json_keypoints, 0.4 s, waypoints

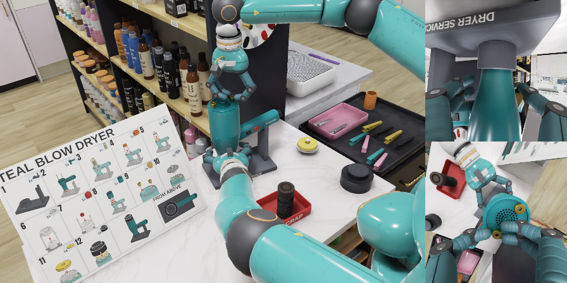R 553 -328 249, 1 0 -100, 100 1 1, 15, tips 0 -16 130, 12 15 130, -12 16 131. L 571 -312 84, 50 -80 -34, 85 53 1, 74, tips 0 46 145, 12 -45 147, -12 -45 147. Base. Camera 197 410 735, 40 -69 -60, -89 -45 -8
{"right": {"points": [552.0, -327.8, 368.7, 536.1, -327.7, 248.5, 570.6, -327.5, 248.9], "thumb": [0.0, -16.5, 130.0], "index": [11.5, 14.7, 130.1], "middle": [-11.5, 15.6, 131.1]}, "left": {"points": [511.2, -216.7, 125.4, 611.1, -287.3, 84.6, 531.1, -337.2, 84.1], "thumb": [0.0, 46.3, 145.0], "index": [11.5, -44.7, 146.7], "middle": [-11.5, -45.4, 147.1]}, "base": [0.0, 0.0, 0.000]}

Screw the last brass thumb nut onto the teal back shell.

{"right": {"points": [550.2, -328.9, 368.3, 535.0, -332.3, 248.1, 568.8, -324.9, 248.6], "thumb": [0.0, -16.4, 130.1], "index": [11.5, 14.9, 130.2], "middle": [-11.5, 15.5, 131.1]}, "left": {"points": [510.9, -216.8, 125.6, 610.9, -287.3, 84.9, 530.7, -337.4, 84.3], "thumb": [0.0, 46.5, 145.0], "index": [11.5, -45.1, 146.7], "middle": [-11.5, -45.0, 147.1]}, "base": [-0.2, -0.1, 0.000]}
